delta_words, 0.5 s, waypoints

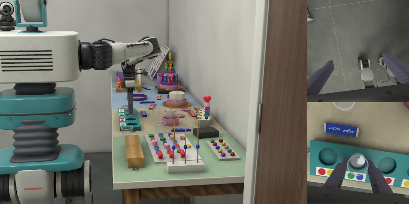R -122 509 1859, 1 100 1, 12 0 -99, 50. L -655 244 1643, 0 100 0, 99 0 13, 128. Base. Camera 556, 0 24 97, 100 0 0

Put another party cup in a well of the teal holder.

R up 5 tipaway 0 open 20 B500500500
